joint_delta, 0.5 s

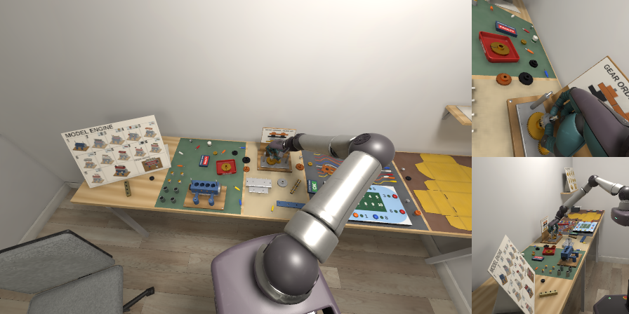R joints 59 75 41 77 -5 21 -72, 600 -232 67, 2 1 -100, 90 44 3, 6, tips 17 32 106, 18 62 108, 6 45 63, -10 42 56, -22 42 51. Torso joints 858. Base. Camera 16 132 879, 61 -16 -78, -25 -97 0

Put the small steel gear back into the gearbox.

R498528499486494490489501t500499500i500501500m500500500r500499500l500500500 B500500500
